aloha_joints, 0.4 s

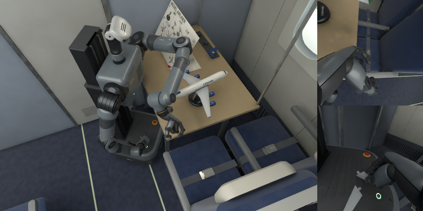R joints -11 26 -63 49 -36 35 48, 111 -85 303, -29 32 -90, 46 87 16, 0, tips 18 41 123, 24 54 124, 6 52 124, -14 43 56. L joints 106 14 -74 87 -107 74 -9, 420 -288 934, 18 -79 -59, -57 -57 59, 24, tips 18 -18 108, 26 -74 109, 6 -44 75, -13 -40 67. Torso joints 495. Base. Camera 530 -736 1939, -20 51 -84, 96 27 -6
[1.857, 0.243, -1.286, 1.515, -1.867, 1.297, -0.160, 0.26, 0.018, -0.018, 0.108, 0.026, -0.074, 0.109, 0.006, -0.044, 0.075, -0.013, -0.040, 0.067, -0.195, 0.461, -1.103, 0.850, -0.633, 0.609, 0.835, 0.00, 0.018, 0.041, 0.123, 0.024, 0.054, 0.124, 0.006, 0.052, 0.124, -0.014, 0.043, 0.056, 0.495, 0.000, 0.000, 0.000]

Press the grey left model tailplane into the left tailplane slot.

[1.856, 0.242, -1.287, 1.515, -1.868, 1.297, -0.159, 0.26, 0.018, -0.017, 0.108, 0.027, -0.074, 0.109, 0.006, -0.044, 0.074, -0.013, -0.040, 0.067, -0.159, 0.368, -1.095, 0.676, -0.590, 0.671, 0.763, 0.00, 0.021, 0.068, 0.110, 0.023, 0.036, 0.115, 0.006, 0.039, 0.117, -0.014, 0.044, 0.055, 0.495, 0.000, 0.000, 0.000]
